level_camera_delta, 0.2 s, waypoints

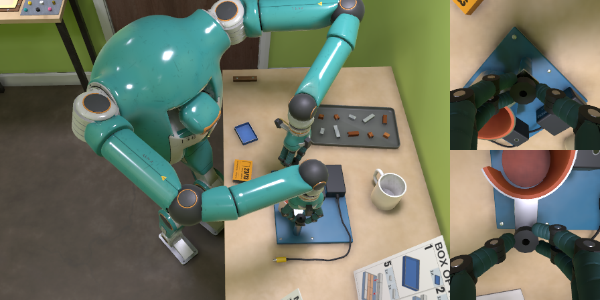R 192 1140 518, 0 100 0, 100 0 8, 19, tips 0 -19 145, 12 16 147, -12 18 147. L 191 1144 705, 2 100 -8, 75 4 66, 19, tips 0 19 144, 12 -17 146, -12 -18 146. Base. Camera 1262, -1 84 55, 100 2 0

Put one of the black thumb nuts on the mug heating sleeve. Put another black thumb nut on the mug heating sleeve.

R500501500500545500486t500499500i500499500m500499500 L501502499501546496485t500492497i500505499m500509497
